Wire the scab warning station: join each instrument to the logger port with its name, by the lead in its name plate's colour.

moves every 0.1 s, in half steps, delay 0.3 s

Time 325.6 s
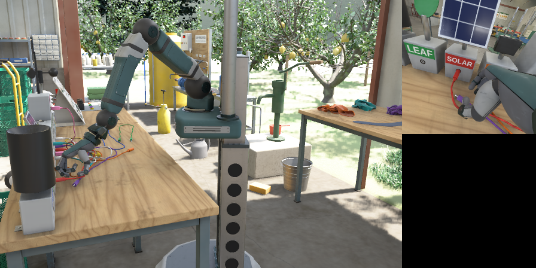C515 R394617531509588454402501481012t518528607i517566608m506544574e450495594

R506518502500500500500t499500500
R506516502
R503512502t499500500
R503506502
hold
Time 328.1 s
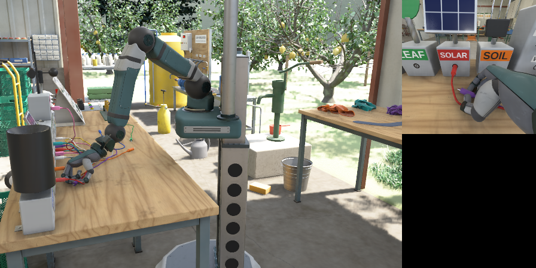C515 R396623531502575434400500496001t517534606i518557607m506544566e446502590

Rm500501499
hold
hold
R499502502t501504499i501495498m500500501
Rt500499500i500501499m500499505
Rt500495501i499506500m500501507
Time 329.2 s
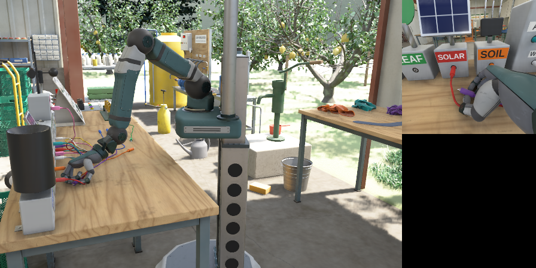C515 R396622531501572431400500499009t518530606i518564608m506544571e445504589

R509408527511496502500t500501500i500499500
R504418541519492503500m500500499
R497442556528490504500
R494468565534488503500
R492486571537486502500
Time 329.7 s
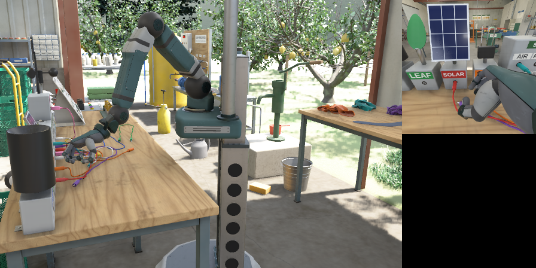C515 R398603535501576435400499497012t518527607i517566608m506543575e454489598

R494492572538484501500
R498494577536482500500
R499496578534482498500
R501496579534482496500
R504498579535480494500
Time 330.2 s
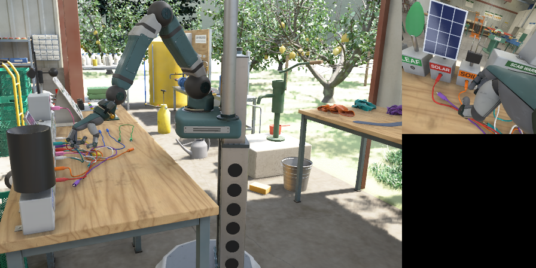C515 R397597553506592460401500484012t517528607i517566608m506543574e461478611

R507500581533478493500
R509502582532478492500
R510512580530478491500
R510526573525478490500
R504552553520484491500
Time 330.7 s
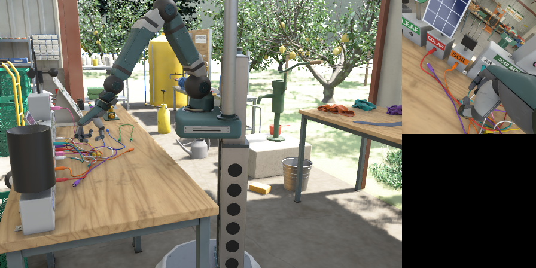C515 R399597574514599490406510469012t517528607i517566608m506543574e465474619

R496566531510490495500
R494550513
hold
R501500503500500500500
hold
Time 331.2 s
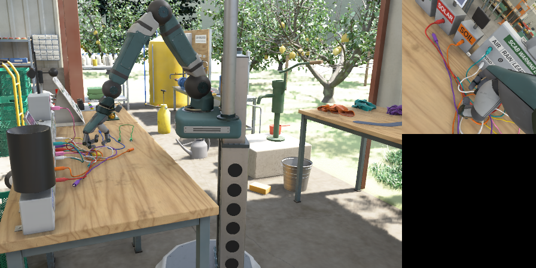C515 R401607588520597509412522458012t517528607i517566608m506543574e460476620

hold
hold
R500500500t512505502i499506504m500500502
Rt535523500i498530511m498512532
Rt546541489i505562500m497555551
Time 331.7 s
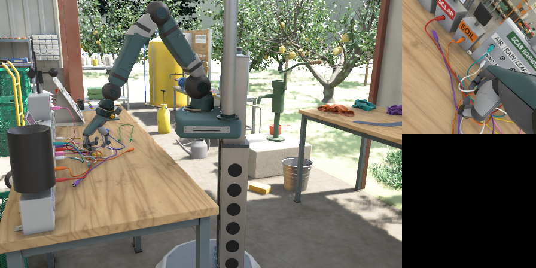C515 R400608588520597510412522458012t517528607i517566608m506543574e458477620

Rt536554475i508565486m498600529
Rt508555467i510545480m500597494
Rt490540473i507519486
Rt488521485i503503496m501511492
Rt493505498i498489510m500492506
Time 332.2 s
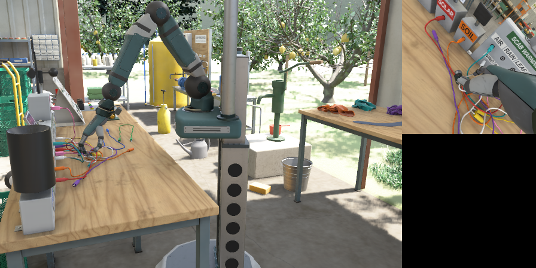C515 R400608588520597510412522458036t569574594i522632607m503618625e458477619

Rt498487509i491461526m499455521
Rt491471514i491430527m500413501
Rt479459510i495423515m502410464
Rt469457497i499444501m503443454
Rt477469495i501472496m502482468
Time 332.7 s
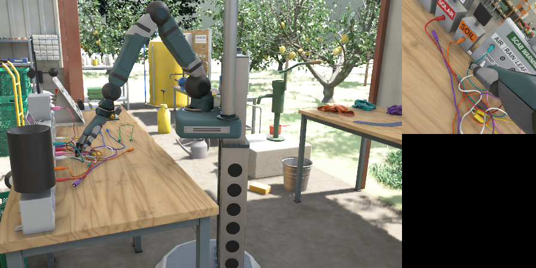C515 R400608588520597510412522458008t556596581i520619618m503620623e458477619

Rt486482495i500491498
Rt492492497m500499494
R500502500t496498498i500497499m500500495
R500516500t498498499i500498499
R500530500
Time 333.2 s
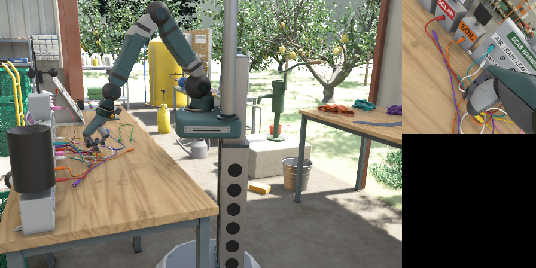C515 R400608588520597510412522458000t524547582i517551626m506543579e458477619

R500538500
R500538500
R500532500i500502501
R500526500i500502501
R500516500
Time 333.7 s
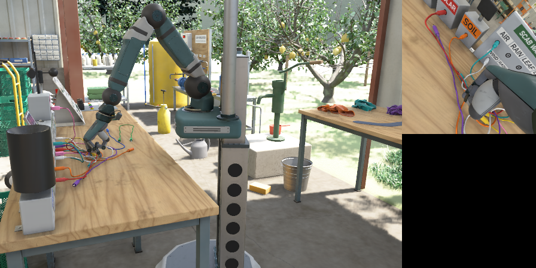C515 R400614588520597510412523458000t522544580i518546624m506544575e454480618

R502506501
R511500498500498500500
R522500495500496500500
R533500493500494500500
R540500490500492500500
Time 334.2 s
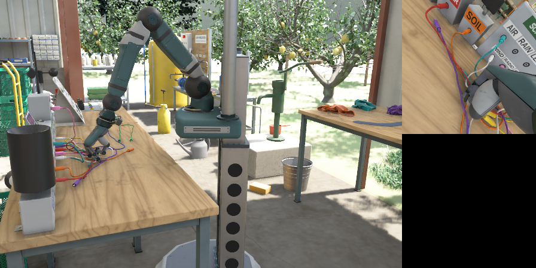C515 R401619588520597510412522458000t521544580i518547624m506544575e450483616

R544500488500492500500
R544500488500492500500i499501500
R546500487500490500500
R544500483500490500500
R543498478500488500500
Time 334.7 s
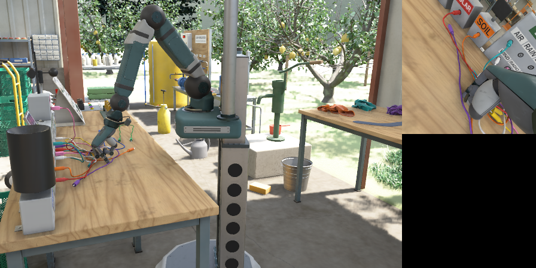C515 R410619586520597511414522453000t521544580i518548624m506544575e453481615

R541500474501488498500i500502501
R537500469500488500500
R535500465500488500500
R533500464500486500500
R531500463500486500500
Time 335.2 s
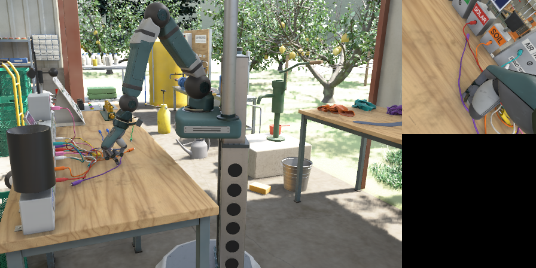C515 R420619581518597513420523445000t521544580i517547624m506544575e458479612

R531500463500486500500
R532500461500486500500
R532500461500486500500
R532500461500488500500
R531500463500488500500i499500500
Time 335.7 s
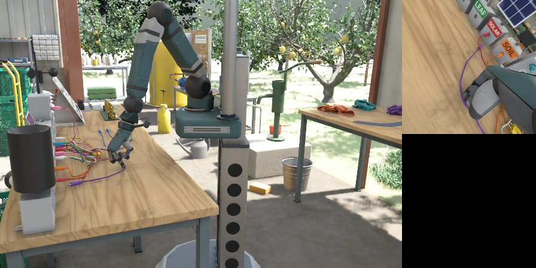C515 R428619573516597515427522435000t521544580i518548625m506544575e462479608

R531500463500488500500
R529500466500488500500
R524500470500490500500
R516500482500494500500
hold
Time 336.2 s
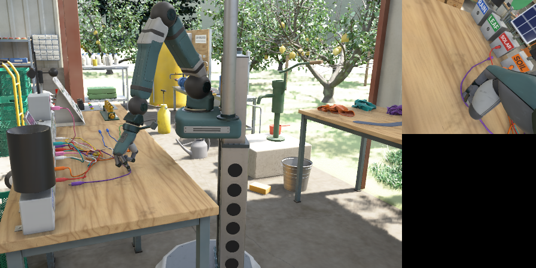C515 R435619564515597517435522427000t521544580i517548625m506544575e465479603

hold
R501500498
hold
hold
R511500502501498498500
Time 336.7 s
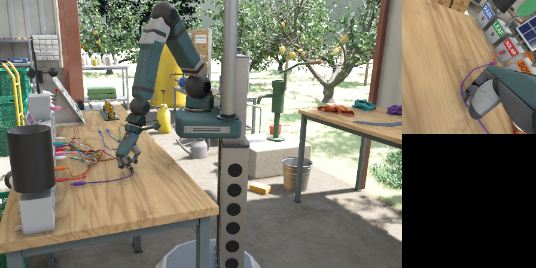C515 R438619561514597517438522425000t521544580i517548625m506544575e467479602

R521500504504496498500
R529500507504494498500
R535500508505494496500
R539500509505492496500
R542500508505492496500
R542500508505492496500
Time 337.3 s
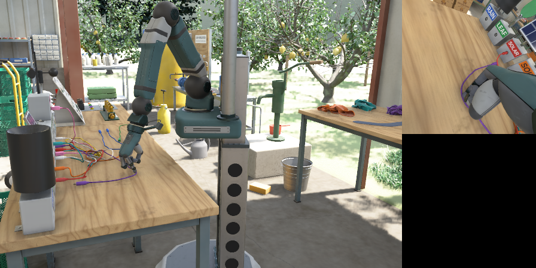C515 R441619562515597519440524424000t521544580i517548625m506544575e468479602

R541500507506492494500
R536500507505492496500
R532500506505492496500
R519500503
Ri500501500
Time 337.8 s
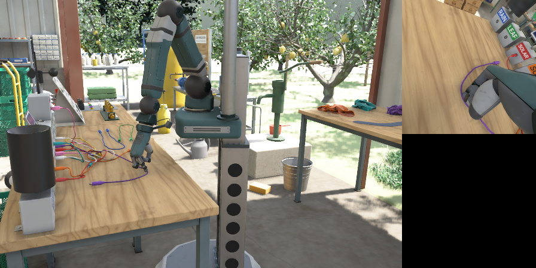C515 R451619564517595525446530421000t521544580i517548625m506544575e472477602

R503500499
hold
hold
Ri499503501
R500496500
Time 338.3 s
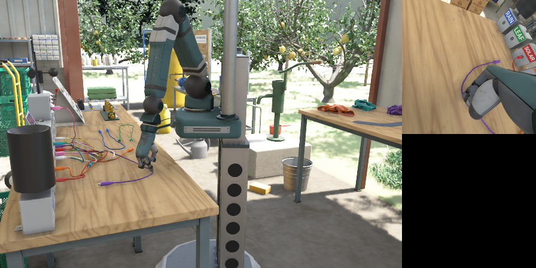C515 R455619565517595528450533420000t521544580i517546624m506544575e474477602

R498478499
R494458498500502500500i499503501
R483440494500504500500i500501500
R473434490500506500500
R468434486500506500500
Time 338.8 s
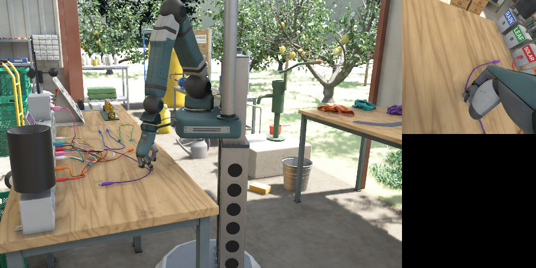C515 R455617565517594528450533420000t521544580i517547624m506544575e475476603

R470442488500506500500i500499500
R480464494i500500501
Ri500499500
hold
R500500500
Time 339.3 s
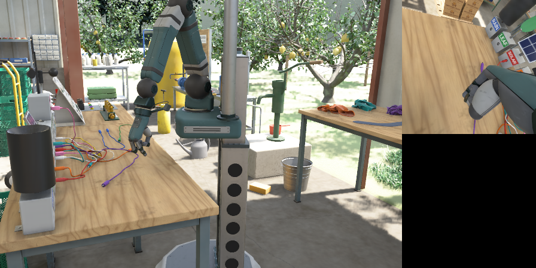C515 R449601562519595527446532422000t521544580i517548625m506544575e481470614

Ri500501500
Rt499501507i499509502
Rt498492529i498526505
Rt495468543i496546503
Rt495449534i498545499
Rt496455515i500535495
